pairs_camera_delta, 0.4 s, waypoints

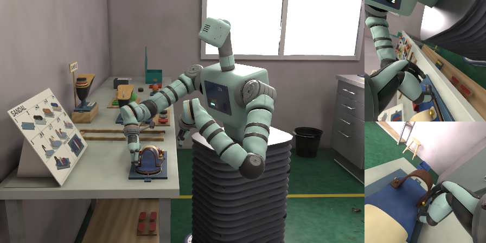R -167 163 1351, 9 96 27, 1 27 -96, 7, tips 15 24 91, 15 50 93, 5 37 58. L -13 96 1451, -35 90 25, 1 27 -96, 11, tips 15 -23 90, 14 -56 92, 5 -37 62. Base. Camera 548, 1 -96 -27

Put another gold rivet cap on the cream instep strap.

R: position x=+0 y=+0 z=+0 grip=+5 thumb thumb_x=+0 thumb_y=-2 thumb_z=-1 index index_x=-1 index_y=+6 index_z=-1 middle middle_x=+0 middle_y=+0 middle_z=+4 | L: position x=+0 y=+0 z=+0 rotation rx=-0.1 ry=+0.0 rz=+0.0 grip=+1 thumb thumb_x=+0 thumb_y=+1 thumb_z=+0 index index_x=+0 index_y=+0 index_z=-1 middle middle_x=+0 middle_y=+0 middle_z=+0 | base forward=+0 left=+0 turn_left=+0.0
